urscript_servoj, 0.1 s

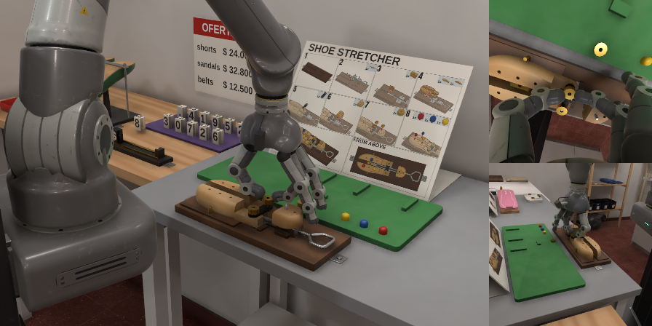R joints -48 21 -46 130 14 43 29, 453 44 55, 0 0 -100, 54 -84 0, 14, tips 0 -21 158, 30 94 176, 0 16 160, -30 95 176. Torso joints 746. Camera -159 -745 547, 53 75 -39, 82 -57 1
servoj([-0.8386, 0.3677, -0.8072, 2.2756, 0.2500, 0.7581, 0.5107])
rq_move(232)
set_thumb([0.000, -0.021, 0.158])
set_index([0.030, 0.094, 0.176])
set_middle([0.000, 0.016, 0.160])
set_ring([-0.030, 0.095, 0.176])
set_torso([0.746])

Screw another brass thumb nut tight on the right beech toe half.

servoj([-0.7800, 0.3490, -0.7384, 2.2792, 0.2089, 0.7412, 0.2779])
rq_move(225)
set_thumb([0.000, -0.024, 0.158])
set_index([0.030, 0.095, 0.176])
set_middle([0.000, 0.019, 0.160])
set_ring([-0.030, 0.096, 0.176])
